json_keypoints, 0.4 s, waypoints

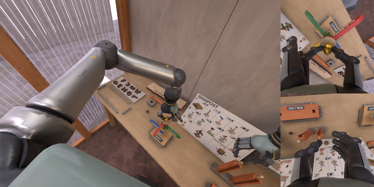R 423 -358 290, -12 16 -98, 41 91 10, 27, tips 0 -23 145, 23 21 147, 0 22 147, -23 22 147. L 507 4 256, -1 -6 -100, -38 92 -5, 20, tips 0 21 144, 23 -85 142, 0 -17 146, -23 -79 145. Base. Camera 130 27 834, 64 26 -73, 37 -93 0
{"right": {"points": [437.7, -377.3, 407.5, 413.5, -379.6, 287.7, 432.8, -337.0, 292.2], "thumb": [0.0, -23.3, 144.9], "index": [23.0, 21.3, 146.6], "middle": [0.0, 21.5, 146.8], "ring": [-23.0, 21.7, 146.8]}, "left": {"points": [508.3, 11.1, 375.6, 499.1, 22.6, 254.9, 514.4, -14.6, 256.8], "thumb": [0.0, 20.9, 144.2], "index": [23.0, -84.9, 142.5], "middle": [0.0, -17.1, 145.6], "ring": [-23.0, -78.8, 144.9]}, "base": [0.0, 0.0, 0.000]}

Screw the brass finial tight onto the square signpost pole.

{"right": {"points": [437.7, -377.1, 407.6, 413.4, -379.7, 287.7, 432.9, -336.6, 292.3], "thumb": [0.0, -23.6, 145.0], "index": [23.0, 21.4, 146.6], "middle": [0.0, 21.6, 146.7], "ring": [-23.0, 21.8, 146.8]}, "left": {"points": [508.4, 11.8, 371.7, 502.2, 16.4, 251.3, 511.8, -6.9, 252.6], "thumb": [0.0, 6.4, 138.9], "index": [23.0, -84.8, 142.5], "middle": [0.0, 3.8, 136.9], "ring": [-23.0, -78.7, 145.0]}, "base": [-0.1, 0.0, 0.000]}
